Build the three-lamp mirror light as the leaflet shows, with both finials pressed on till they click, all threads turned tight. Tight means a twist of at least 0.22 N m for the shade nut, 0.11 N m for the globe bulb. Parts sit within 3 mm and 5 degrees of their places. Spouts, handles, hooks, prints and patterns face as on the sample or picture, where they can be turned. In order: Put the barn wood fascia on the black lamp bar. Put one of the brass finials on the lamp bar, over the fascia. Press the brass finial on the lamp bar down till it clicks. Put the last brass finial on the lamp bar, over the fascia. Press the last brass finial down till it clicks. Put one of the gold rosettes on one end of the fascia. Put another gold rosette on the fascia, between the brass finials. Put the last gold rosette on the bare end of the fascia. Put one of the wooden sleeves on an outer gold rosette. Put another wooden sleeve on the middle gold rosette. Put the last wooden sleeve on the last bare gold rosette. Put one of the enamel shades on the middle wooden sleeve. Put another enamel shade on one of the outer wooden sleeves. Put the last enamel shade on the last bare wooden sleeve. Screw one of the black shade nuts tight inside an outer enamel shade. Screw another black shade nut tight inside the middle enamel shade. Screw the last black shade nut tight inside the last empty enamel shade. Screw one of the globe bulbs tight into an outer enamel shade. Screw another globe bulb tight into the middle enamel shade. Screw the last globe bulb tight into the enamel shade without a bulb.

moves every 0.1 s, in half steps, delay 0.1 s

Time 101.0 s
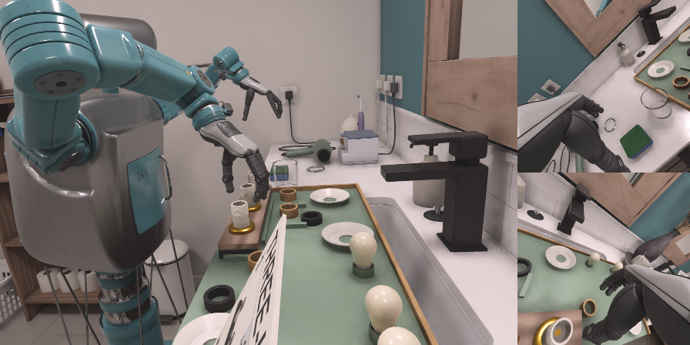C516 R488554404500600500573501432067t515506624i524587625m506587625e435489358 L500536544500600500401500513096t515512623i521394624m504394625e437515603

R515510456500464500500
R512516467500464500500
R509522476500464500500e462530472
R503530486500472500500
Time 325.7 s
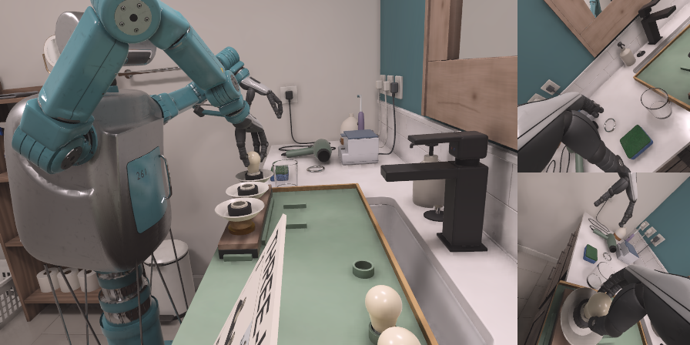C516 R491556475500600500566500575037t514520624i523571625m506571625e448469402 L500536544500600500401500513096t515512623i521394624m504394625e437515603

R498498501500574500500e408458641
R498498501500568500500e449488578
R500498500500562500500e483500534
R499496503499558498500e501504513
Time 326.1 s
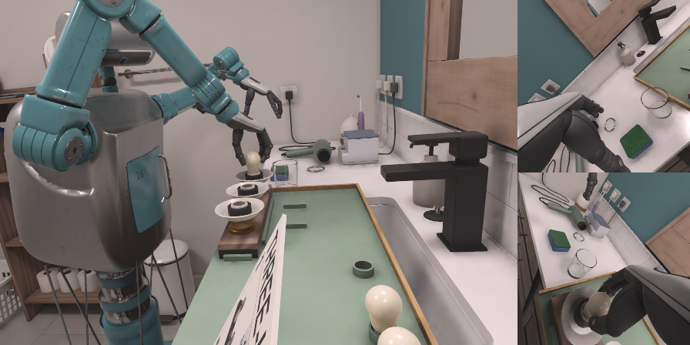C516 R491556475499600501595501532037t514520624i523572625m506572625e430457430 L500536544500600500401500513096t515512623i521394624m504394625e437515603

R499498503499570498500e520512509
R500498504500590500500e540526508
R499496503500586500500e547532508
R499496503498562501500e539528509
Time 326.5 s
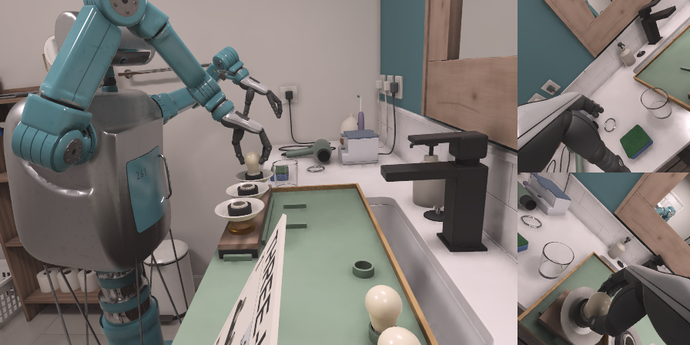C516 R491556475500600501597501477037t514520624i523572625m506572625e433460433 L500536544500600500401500513096t515512623i521394624m504394625e437515603

R499496503498544501500e529524508
R499496503500540500500e526522508
R500496504500538500500e526524508
R500496504500538500500e528524507
